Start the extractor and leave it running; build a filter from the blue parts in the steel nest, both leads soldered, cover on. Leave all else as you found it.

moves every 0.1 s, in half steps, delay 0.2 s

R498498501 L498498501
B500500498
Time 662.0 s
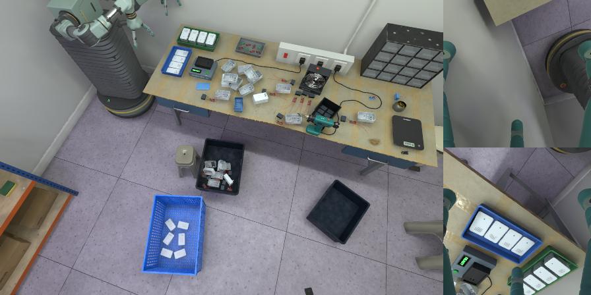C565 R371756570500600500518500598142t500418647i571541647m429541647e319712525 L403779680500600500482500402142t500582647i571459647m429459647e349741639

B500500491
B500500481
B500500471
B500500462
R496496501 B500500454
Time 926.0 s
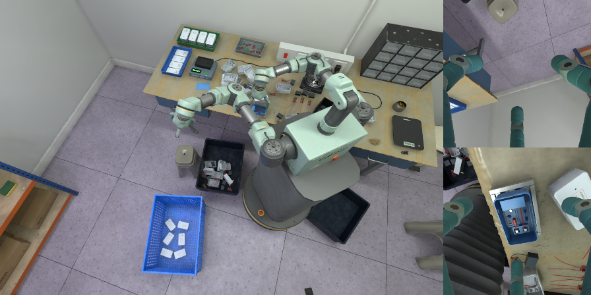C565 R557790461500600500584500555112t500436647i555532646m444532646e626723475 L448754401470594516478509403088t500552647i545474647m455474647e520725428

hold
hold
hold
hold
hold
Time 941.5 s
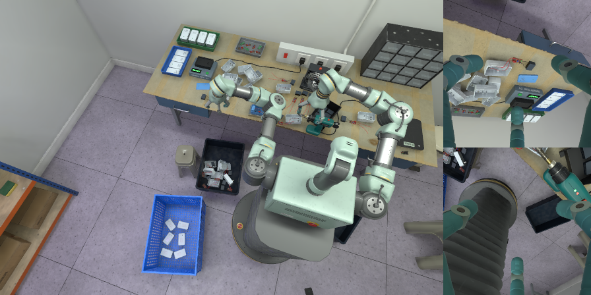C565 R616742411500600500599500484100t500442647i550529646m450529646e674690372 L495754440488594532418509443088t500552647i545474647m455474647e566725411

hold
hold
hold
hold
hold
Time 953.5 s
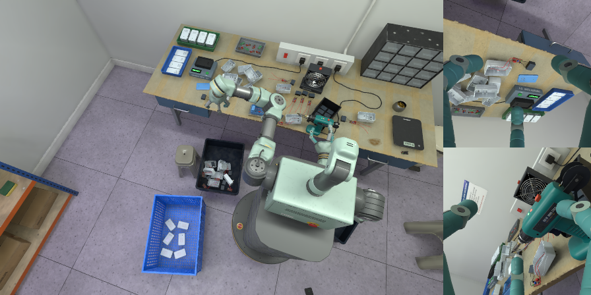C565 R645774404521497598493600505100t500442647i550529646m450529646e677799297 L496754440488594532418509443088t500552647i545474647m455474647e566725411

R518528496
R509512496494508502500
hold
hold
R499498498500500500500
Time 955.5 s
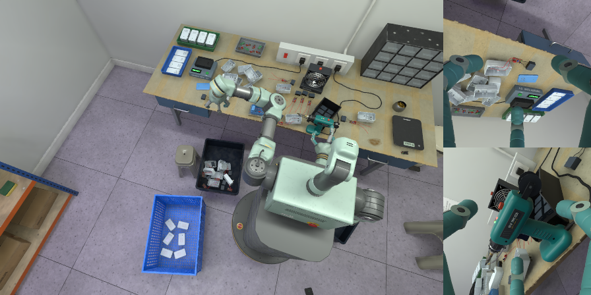C565 R650783403534507594491599496100t500442647i550529646m450529646e669802294 L495754440488594532418509443088t500552647i545474647m455474647e566725411

hold
hold
hold
hold
hold
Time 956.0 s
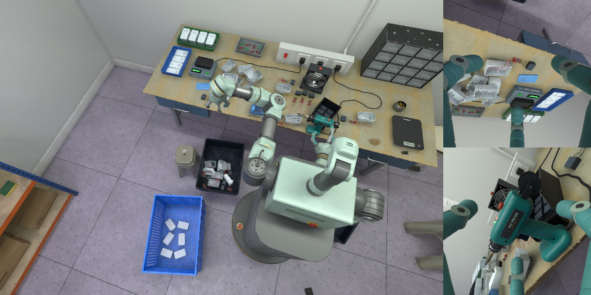C565 R650783403534507594491599496100t500442647i550529646m450529646e669802294 L495754440488594532418509443088t500552647i545474647m455474647e566725411

hold
hold
hold
hold
hold
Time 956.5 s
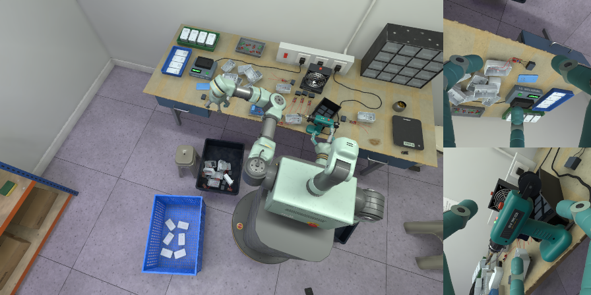C565 R650783403534507594491599496100t500442647i550529646m450529646e669802294 L496754440488594532418509443088t500552647i545474647m455474647e566725411

hold
hold
hold
hold
hold
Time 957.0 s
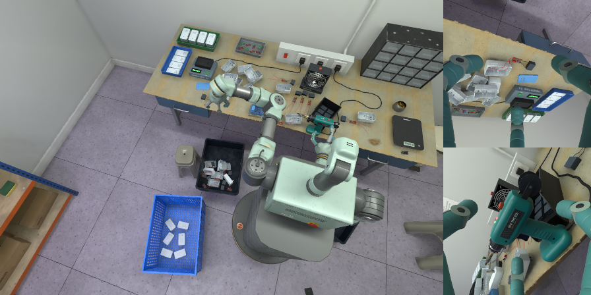C565 R650783403534507594491599496100t500442647i550529646m450529646e669802294 L496754440488594532418509443088t500552647i545474647m455474647e566725411

hold
hold
hold
hold
hold
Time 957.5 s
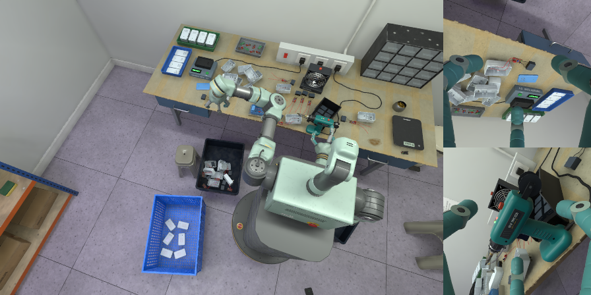C565 R650783403534507594491599496100t500442647i550529646m450529646e669802294 L496754440488594532418509443088t500552647i545474647m455474647e566725411

hold
hold
hold
hold
hold
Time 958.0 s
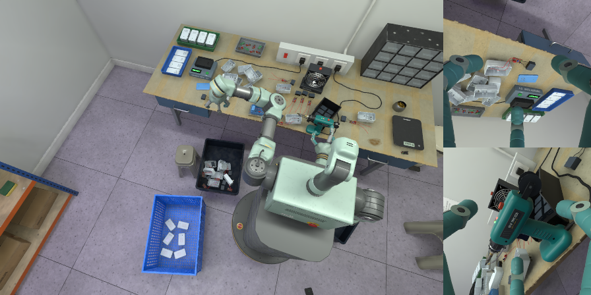C565 R650783403534507594491599496100t500442647i550529646m450529646e669802294 L496754440488594532418509443088t500552647i545474647m455474647e566725411

hold
hold
hold
hold
hold
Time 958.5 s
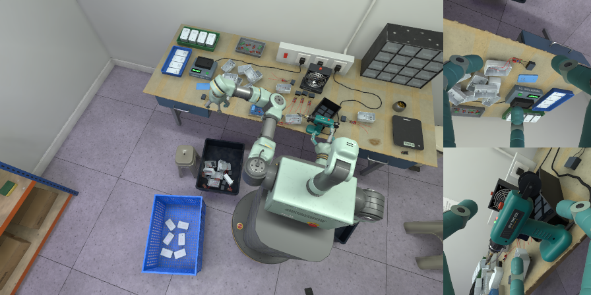C565 R650783403534507594491599496100t500442647i550529646m450529646e669802294 L496754440488594532418509443088t500552647i545474647m455474647e566725411

hold
hold
hold
hold
hold
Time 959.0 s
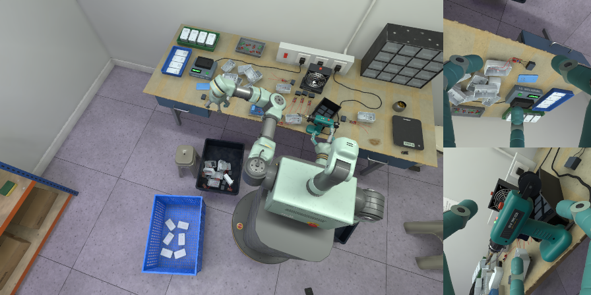C565 R650783403534507594491599496100t500442647i550529646m450529646e669802294 L496754440488594532418509443088t500552647i545474647m455474647e566725411

hold
hold
hold
hold
hold
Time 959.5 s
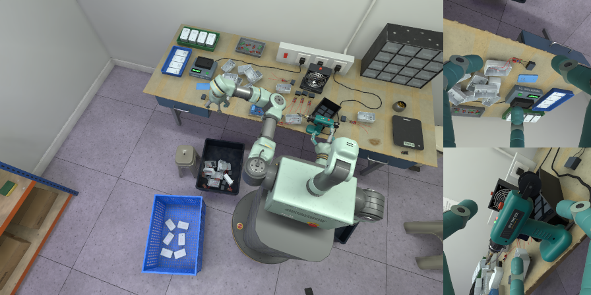C565 R650783403534507594491599496100t500442647i550529646m450529646e669802294 L496754440488594532418509443088t500552647i545474647m455474647e566725411

hold
hold
hold
hold
hold
